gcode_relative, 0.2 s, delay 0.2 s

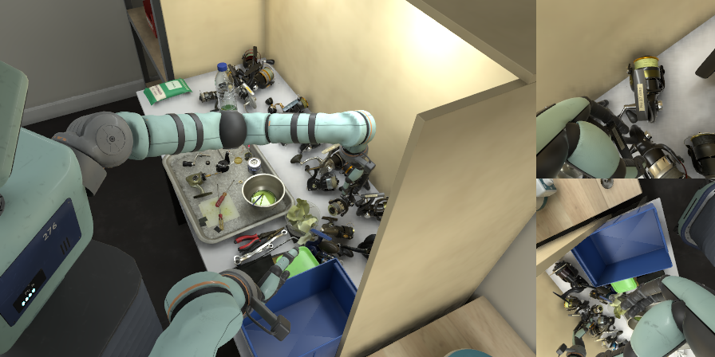R 503 112 335, 36 93 -10, -21 -2 -98, 54, tips 13 6 105, 18 73 105, 3 73 105. L 550 504 87, -22 -42 -88, -48 -74 47, 18, tips 13 -24 103, 13 -72 107, 6 -38 53. Camera 587 -221 921, -22 63 -75, 94 33 0

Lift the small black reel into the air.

T1 G91 G1 X0.0 Y0.0 Z0.0 A0.0 B0.0 C0.0 S54.5
T2 G91 G1 X1.0 Y-0.8 Z11.5 A1.1 B1.4 C-2.3 S2.6
